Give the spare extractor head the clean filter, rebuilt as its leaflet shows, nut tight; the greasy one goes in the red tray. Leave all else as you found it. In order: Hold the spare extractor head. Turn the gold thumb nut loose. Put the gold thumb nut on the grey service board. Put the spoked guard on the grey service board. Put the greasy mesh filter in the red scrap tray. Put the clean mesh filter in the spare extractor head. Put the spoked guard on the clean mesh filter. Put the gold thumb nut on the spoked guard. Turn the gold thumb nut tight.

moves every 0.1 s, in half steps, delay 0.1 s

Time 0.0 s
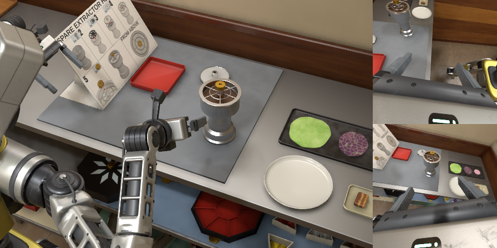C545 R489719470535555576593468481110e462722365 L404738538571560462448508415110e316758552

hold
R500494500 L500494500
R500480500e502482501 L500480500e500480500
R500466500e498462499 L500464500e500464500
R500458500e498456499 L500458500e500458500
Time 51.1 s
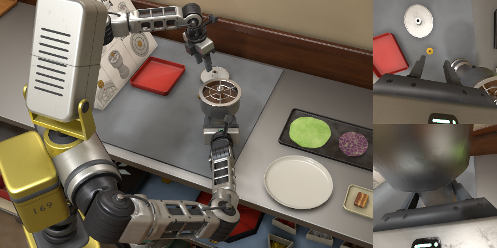C545 R517792551500517598600500500074e510761428 L506765589521597511555498416046e423716572

L519414453511512480500
L525434432513514479500
L528458415511514480500
L531478406509512481500
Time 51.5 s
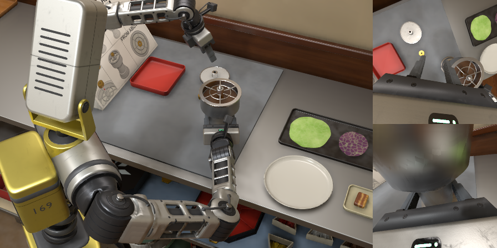C545 R517792551500517598600500500074e511762428 L510751577535592516547498411046e420712573

L531490401510512483500
L530496404511510484500
L527500412509510485500
L521514434506508489500e519500494
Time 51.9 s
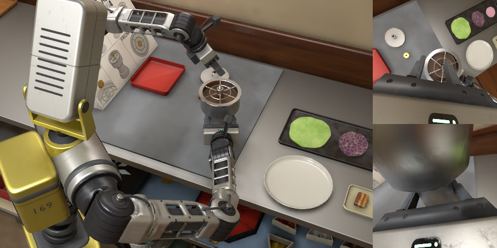C545 R517792551500517598600500500074e510762428 L516748556548585520539500408046e423711572

L510532463503504492500e510508498
L504546485501502497500e504514500
L500550496
L502540499
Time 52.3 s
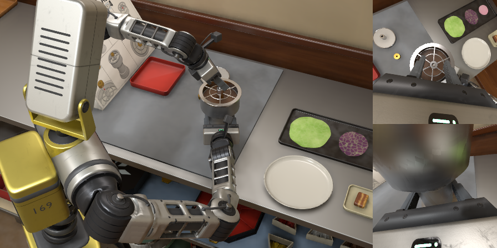C545 R517792551500517598600500500074e510762428 L519756548552583520536500407046e426712571

L500526500
L501510502
L498504501
hold
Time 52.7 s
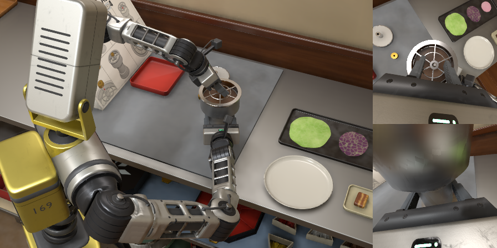C545 R517792551500517598600500500074e510762428 L519761548553583520536500407046e426715571

hold
hold
L500500500500500500460
L500500500500500500460
L500500500500500500460
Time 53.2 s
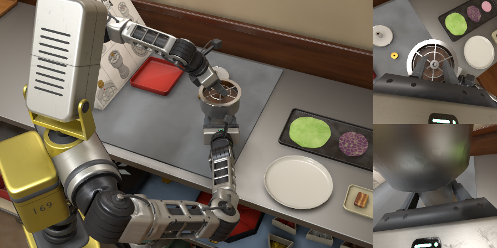C545 R517792551500517598600500500074e510762428 L519761548553583520536500407021e426715571

hold
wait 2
L500492500
L500480500
L499460503
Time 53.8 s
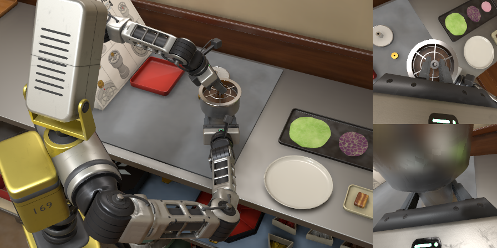C545 R517792551500517598600500500074e510762428 L518759548552583520536500407021e426714571

L497442503
L480444513500498500500
L447466530500494500500
L423486545500490500500
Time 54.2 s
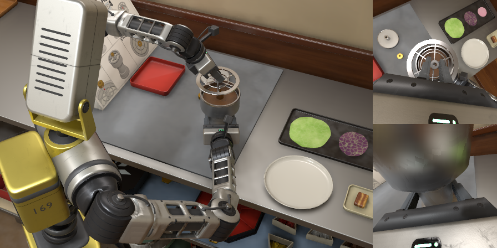C545 R517792551500517598600500500074e510762428 L513748551552583521538500407021e420711573

L411498552500490500500
L408508554500490500500
L408518554498488501500e401516508
L418538547498486501500e411520502
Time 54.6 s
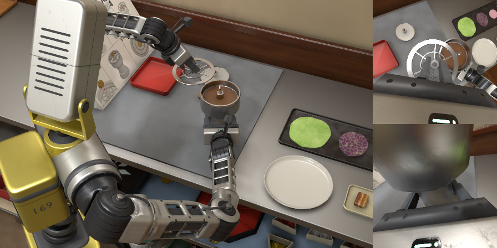C545 R517792551500517598600500500074e511761428 L493750563551582525545500411021e399714576

L434564538501486502500e428528499
L455586526501486502500e455528498
L478600514500488500500e484526498
L492606506500490500500e503524501
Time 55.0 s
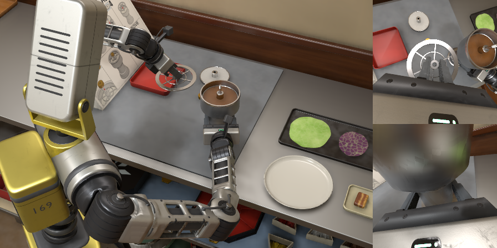C545 R517792551500517598600500500074e511761428 L483764569548583530554500416021e389719576

L496606502500490500500
L498604501500490500500
L498602501500490500500
L498586501500490500500
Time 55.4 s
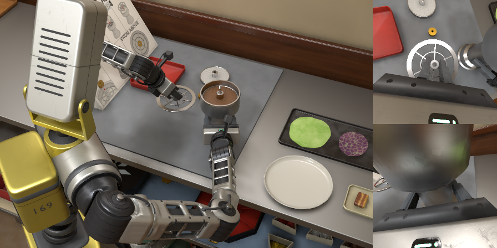C545 R517792551500517598600500500074e511762428 L482788570545583534560500420021e391725576

L499562498500494500500
L500544500
L498536501
L499530498e513506499
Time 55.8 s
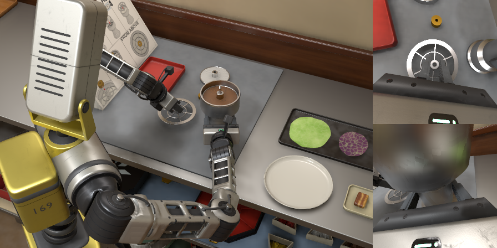C545 R517792551500517598600500500074e511762428 L482802570544583535563500422021e395730576

L500526500e513504499
L500518500
hold
L500500500
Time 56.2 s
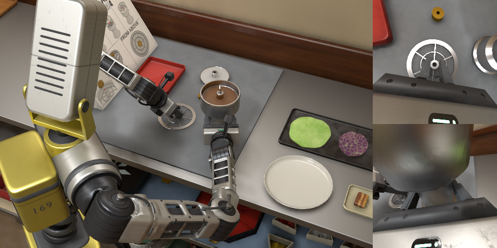C545 R517792551500517598600500500074e510761428 L482807570544583535563500422021e397731576

hold
hold
L501500502500500500526
hold
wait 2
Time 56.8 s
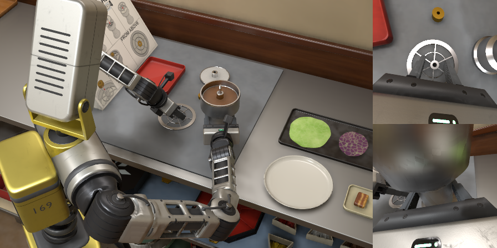C545 R517792551500517598600500500074e510761428 L482807570544583535563500422047e397731576

L500492500
L500476500
L500452500
L500430500500502500500
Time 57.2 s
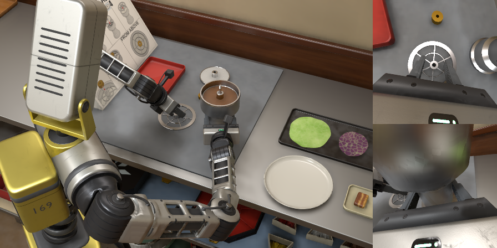C545 R517792551500517598600500500074e510761428 L482803570544583535563500422047e397731576

L502412499500504500500
L502402499500508500500
L502398499500510500500
Re500502500 L502400499500510500500e479468498
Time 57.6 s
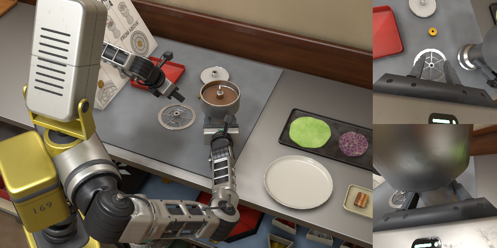C545 R517792551500517598600500500074e510761428 L482780570546583533558500419047e390724576

L504400498502510499500e484468498
L507398495502512499500
L520406487500512500500
L544418476500512500500
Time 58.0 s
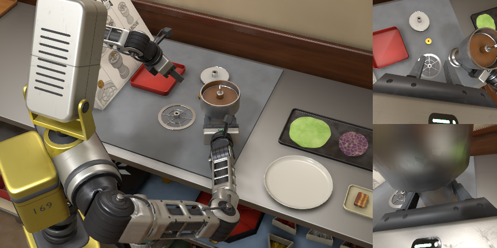C545 R517792551500517598600500500074e511762428 L483760569549582530552500415047e388719576

L565438465500514500500
L580462454499512498500
L587482449501510497500e593476492
L590494447501512497500e592478486
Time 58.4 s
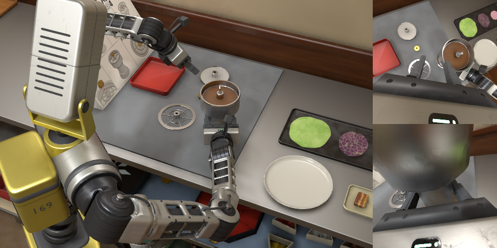C545 R517792551500517598600500500074e510762428 L498749560552582525544500410047e402713576

L586498451501510497500
L575504456500510500500
L555516467500508500500
L530534483
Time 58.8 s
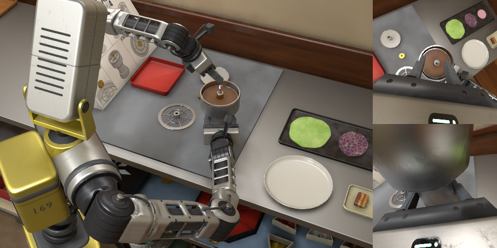C545 R517792551500517598600500500074e510762428 L516749550554582521536500407047e421710572

L511546495
L502550499
L500550500
L500550500
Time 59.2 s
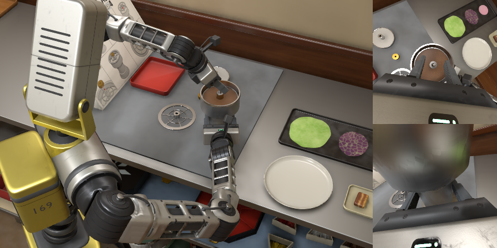C545 R517792551500517598600500500074e510762428 L518759548554582521536500407047e425714571

L500542500
L500524500
L498510501
L499504503
